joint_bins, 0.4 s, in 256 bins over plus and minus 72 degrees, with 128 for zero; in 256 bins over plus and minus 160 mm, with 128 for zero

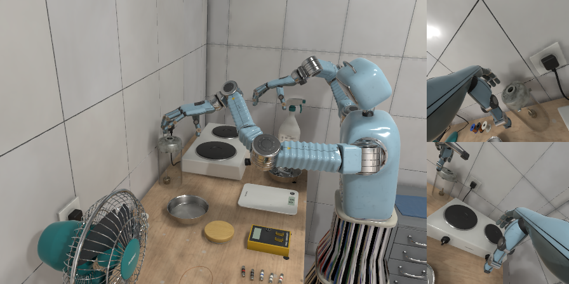R joints 90 101 -38 138 87 -90 72, 430 -240 283, 0 0 -100, 98 -18 0, 108, tips 16 23 126, 25 155 127, 7 155 127, -11 156 122, -28 156 103. L joints 90 34 -43 77 25 -96 61, 728 88 246, 14 5 -99, -93 -33 -15, 108, tips 16 -27 126, 25 -151 128, 6 -152 127, -12 -152 123, -27 -154 105. Torso joints 338. Camera 301 1307 777, 22 -89 -41, -97 -25 3

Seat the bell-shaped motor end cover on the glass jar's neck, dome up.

128 128 128 128 128 128 128 255 128 128 128 128 128 128 128 128 128 128 128 128 128 128 128 126 140 133 163 137 104 136 255 128 128 128 128 128 128 128 128 128 128 128 128 128 128 128 127
